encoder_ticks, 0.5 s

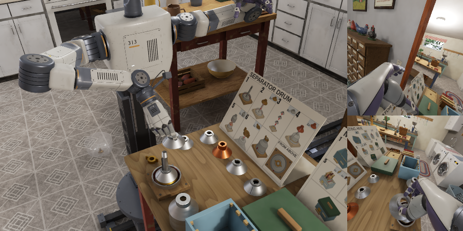R joints 106 38 -116 131 -137 65 -55, 478 -49 211, 7 36 -93, 99 -15 2, 19, tips 15 24 124, 15 70 125, 7 45 64, -10 42 57, -22 42 52. L joints 71 91 -10 144 73 -92 116, 389 330 556, 78 -35 -53, -53 -81 -24, 96, tips 15 12 123, 21 -106 124, 4 -106 125, -13 -107 122, -28 -104 102. Torso joints 763. Camera 1282 -403 913, -74 33 -58, 44 90 -5
3258,2476,733,3538,494,2782,1428,19,15,24,124,15,70,125,7,45,64,-10,42,57,-22,42,52,2852,3082,1937,3682,2881,1005,3371,96,15,12,123,21,-106,124,4,-106,125,-13,-107,122,-28,-104,102,763

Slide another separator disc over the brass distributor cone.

3249,2606,677,3496,479,2590,1226,4,15,32,122,16,63,124,7,45,64,-10,42,57,-21,41,52,2851,3086,1936,3683,2881,1008,3372,96,15,12,123,21,-106,124,4,-106,125,-13,-107,122,-28,-104,102,763
